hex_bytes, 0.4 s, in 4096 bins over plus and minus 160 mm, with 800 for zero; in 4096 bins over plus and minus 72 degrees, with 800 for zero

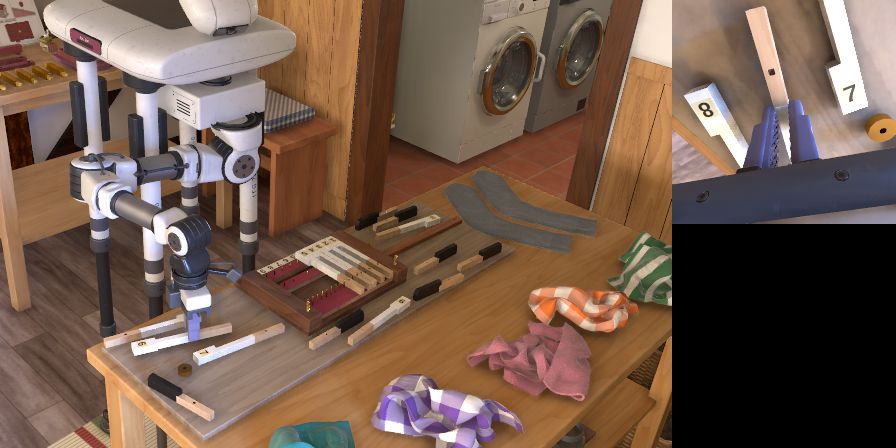R -217 1004 1285, 0 100 0, 44 0 -90, 11. Base. Camera 1043, 3 50 87, 100 -7 0

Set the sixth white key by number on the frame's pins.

AFC76257A7F67F696DEDE800800800
